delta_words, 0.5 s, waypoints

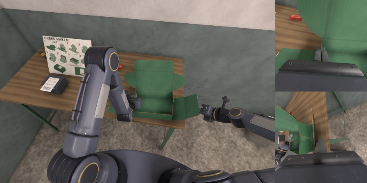R 327 694 367, -47 71 53, 78 61 -13, 0. L -19 721 490, 20 49 85, 98 -10 -17, 2. Base. Head 10 54. Camera 1582, 0 81 59, 100 0 0

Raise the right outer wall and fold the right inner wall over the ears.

R left 59 up 36 away 48 tipaway 6 cw 5 tipright 5 open 47 L right 8 down 4 near 1 tipleft 6 close 2 B500500500
